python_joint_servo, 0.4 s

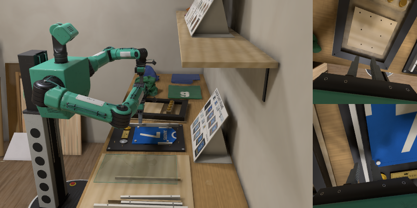R joints 75 2 -86 94 76 -95 83, 470 130 55, -1 0 -100, 15 -99 0, 30. L joints 112 88 -100 125 98 -99 46, 409 440 200, 0 -1 -100, 14 -99 1, 30. Torso joints 599. Base. Camera 884 -1543 831, -17 92 -36, 98 18 -1
right.servo_j([1.317, 0.029, -1.498, 1.646, 1.325, -1.651, 1.443])
right.gripper.move(0.030)
left.servo_j([1.957, 1.527, -1.751, 2.185, 1.707, -1.723, 0.803])
left.gripper.move(0.030)
torso.move(0.599)
base.move(0.000, 0.000, 0.000)

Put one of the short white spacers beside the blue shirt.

right.servo_j([1.344, 0.173, -1.443, 1.761, 1.371, -1.696, 1.407])
